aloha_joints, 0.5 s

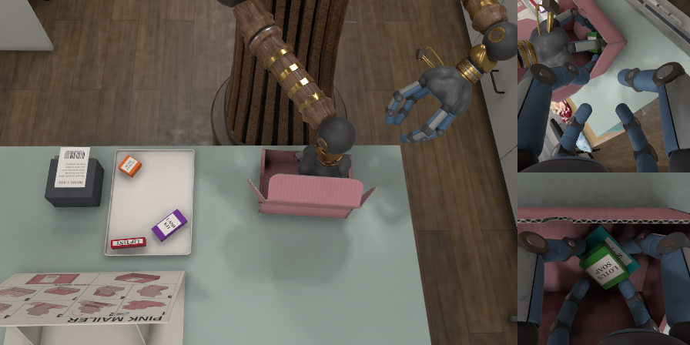R joints -16 15 -19 69 5 -83 -7, 568 36 874, 0 0 -100, 76 65 0, 75, tips 0 -47 179, 48 0 179, 0 47 179, -47 0 178. L joints -24 -22 37 113 55 -79 -26, 480 231 1035, 37 -60 -71, -86 6 -50, 60, tips 0 40 179, 40 0 179, 0 -40 179, -40 0 179. Torso joints 692. Base. Camera 1035 -171 2040, -40 4 -92, 2 100 4
[-0.411, -0.378, 0.644, 1.965, 0.960, -1.375, -0.462, 0.30, 0.000, 0.040, 0.179, 0.040, 0.000, 0.179, 0.000, -0.040, 0.179, -0.040, 0.000, 0.179, -0.275, 0.262, -0.330, 1.204, 0.084, -1.447, -0.127, 0.38, 0.000, -0.047, 0.179, 0.048, 0.000, 0.179, 0.000, 0.047, 0.179, -0.047, 0.000, 0.178, 0.692, 0.000, 0.000, 0.000]

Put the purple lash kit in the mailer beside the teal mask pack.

[-0.410, -0.380, 0.642, 1.968, 0.961, -1.373, -0.461, 0.31, 0.000, 0.040, 0.179, 0.040, 0.000, 0.179, 0.000, -0.039, 0.179, -0.040, 0.000, 0.179, -0.254, 0.157, -0.338, 1.501, 0.008, -1.596, -0.122, 0.38, 0.000, -0.047, 0.179, 0.048, 0.000, 0.179, 0.000, 0.047, 0.179, -0.047, 0.000, 0.178, 0.692, 0.000, 0.000, 0.000]
